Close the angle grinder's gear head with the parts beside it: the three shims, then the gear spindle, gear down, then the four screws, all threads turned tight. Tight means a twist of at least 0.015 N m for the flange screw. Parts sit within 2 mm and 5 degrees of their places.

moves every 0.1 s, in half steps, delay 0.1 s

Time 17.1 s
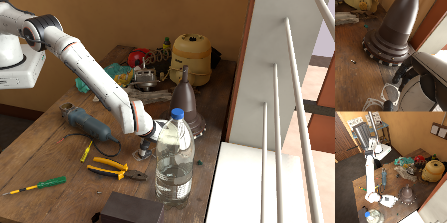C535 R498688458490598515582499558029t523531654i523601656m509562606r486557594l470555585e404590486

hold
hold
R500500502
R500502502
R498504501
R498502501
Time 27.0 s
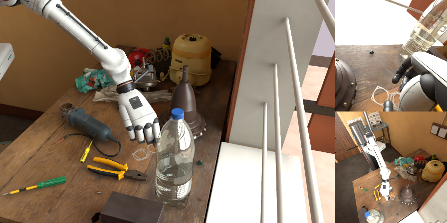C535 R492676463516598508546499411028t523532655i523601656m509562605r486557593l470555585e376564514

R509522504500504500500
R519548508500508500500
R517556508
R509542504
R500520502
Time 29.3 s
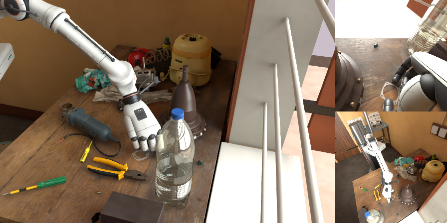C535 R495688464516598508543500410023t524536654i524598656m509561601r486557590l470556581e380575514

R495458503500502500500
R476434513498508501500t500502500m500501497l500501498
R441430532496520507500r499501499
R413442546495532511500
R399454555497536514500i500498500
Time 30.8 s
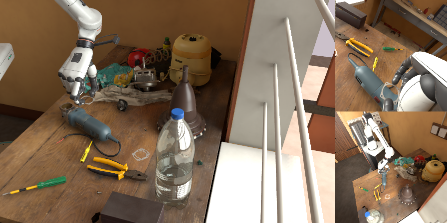C535 R424657499511599495457500410023t524536655i524598656m509562597r486559586l469557578e350526538

R391478553495538495500
R402496549495534495500
R430520535497524497500
R465540517500512502500
R489540504
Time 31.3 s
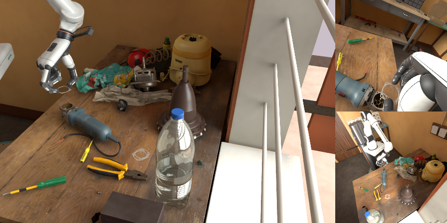C535 R403658509515598487436500423023t524536655i524598656m509562597r486559586l469557578e342521543

R498520500
R498502500502500500500
R498498500
hold
hold
hold
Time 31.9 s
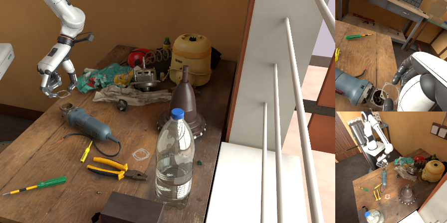C535 R403661509514598488436500423023t524536655i524598656m509562597r486559586l469557578e344522543

R500500498
hold
hold
hold
R502512500
R506526499
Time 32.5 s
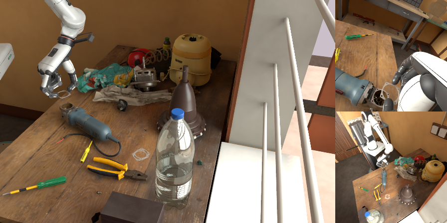C535 R404662509514598488436500423023t524536655i524598656m509562597r486559586l469557578e345523543

R506528499
R504520499
R502510500
hold
hold
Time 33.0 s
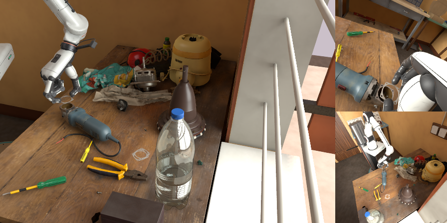C535 R405667509514598488436500423023t524536655i524598656m509562597r486559586l469557578e349526543

hold
R501510494501498496500
R507522489502496492500
R504524491
R499516496
R498508500
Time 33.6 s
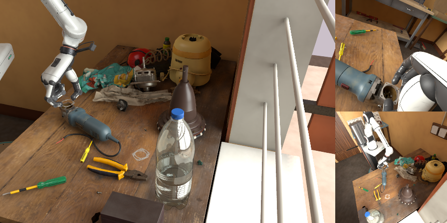C535 R407672507517598489437502422023t524536655i524598656m509562597r486559586l469557578e351527542

hold
hold
hold
Rt500501500i500499500
Rt500499500i500501500
Rt500498500i500502500
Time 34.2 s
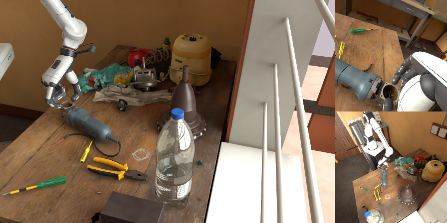C535 R406672507517598489437502422023t524536655i524598656m509562597r486559586l469557578e352527542

Rt500497500i500503500
Ri500501500m500500504r500500503l500500502
Rm500500506
Rm500500506r500500503l500500502
Rm500500504r500500503l500500502
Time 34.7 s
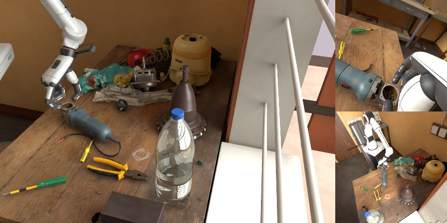C535 R406672507517598489437502422027t524533655i524600656m509562603r486559589l469557580e352527542

Rr500500503l501500502
Rl501500502
Rm500500501r500499502
Rl500499502
R498496500t500499500i500501500
R498482500l501499501
R500464500
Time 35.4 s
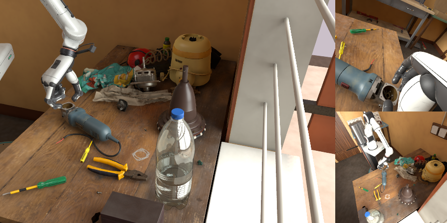C535 R406672507517598489437502422028t524532655i524601656m509562605r486557593l469556584e350526542

R500454500
R500454500
R498472500
R498492500498500500500
hold
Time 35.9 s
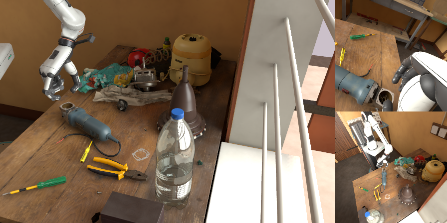C535 R406662507517598489437503422029t524532655i524601656m509562605r486557593l470556584e345522542

hold
hold
B499495500
B496486500
B492475500
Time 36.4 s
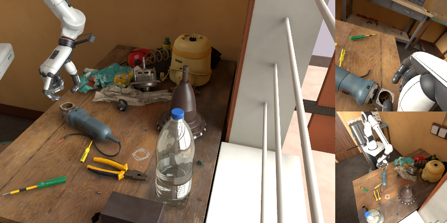C535 R406663506517598488437502422029t524532655i524601656m509562605r486557593l470556584e345523540

B489466500
B487458500
R499498498 B485451501
B483445501
B482441500
